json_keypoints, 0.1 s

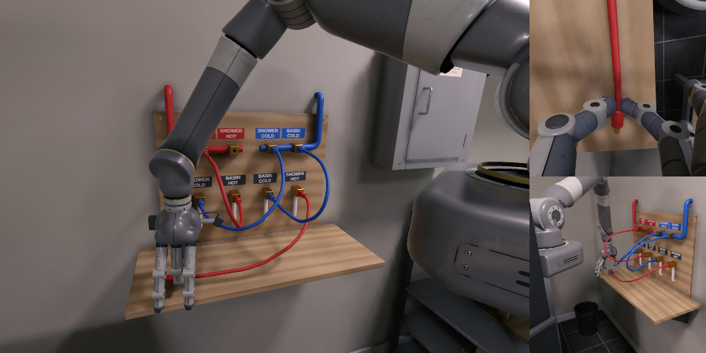R 628 146 41, 5 -3 -100, -75 66 -6, 4, tips 0 -14 176, 30 92 177, 0 13 178, -30 97 176. Camera 110 442 435, 63 -73 -25, -75 -66 3
{"arm": {"points": [621.8, 148.9, 160.6, 637.1, 137.7, 41.5, 619.3, 153.5, 40.1], "thumb": [0.0, -14.0, 176.2], "index": [30.3, 91.8, 177.4], "middle": [0.0, 13.1, 177.8], "ring": [-30.3, 96.8, 176.0]}}

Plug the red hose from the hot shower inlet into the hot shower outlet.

{"arm": {"points": [614.1, 161.2, 169.3, 623.5, 145.8, 50.3, 610.1, 160.5, 49.0], "thumb": [0.0, 2.1, 169.1], "index": [30.3, 90.8, 177.4], "middle": [0.0, -8.9, 167.8], "ring": [-30.3, 95.1, 177.0]}}
